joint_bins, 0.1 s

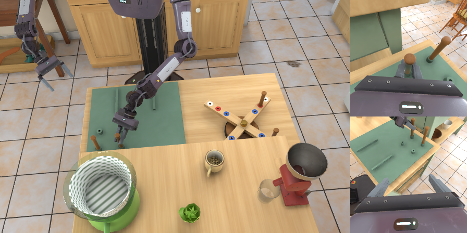R joints 81 76 -97 98 -40 25 -131, 528 -274 189, 31 64 -71, 92 -38 6, 110. L joints 38 17 -45 64 -12 -33 -134, 733 78 86, 76 -22 -61, -27 -96 0, 16. Torso joints 693. Camera 1347 530 1268, -55 -16 -82, -23 97 -3

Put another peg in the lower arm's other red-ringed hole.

128 128 128 128 128 128 128 255 127 128 131 131 126 125 126 1 128
